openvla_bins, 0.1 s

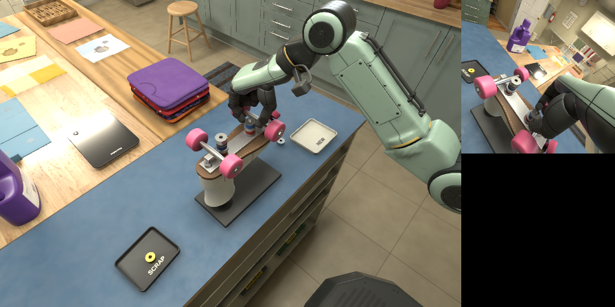R 48 -81 659, 3 64 77, -91 -30 28, 12, tips 20 35 148, 20 79 149, 8 54 76, -13 51 68. Camera 704, -3 -64 -76

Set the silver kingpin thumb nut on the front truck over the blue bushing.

128 128 128 128 128 128 36 128 126 128 128 128 128 128 128 131 128 127 131
